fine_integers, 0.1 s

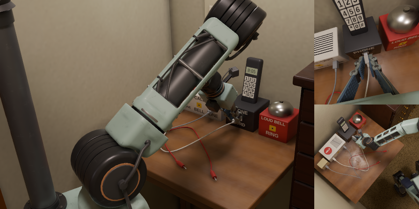R 579 363 63, 57 22 -79, 36 -93 0, 14. Camera -122 -553 707, 37 81 -46, 89 -45 -7
57880,36283,6255,-28237,-5240,-9566,1386

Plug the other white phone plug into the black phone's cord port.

58465,36529,6255,-28214,-5237,-9616,795
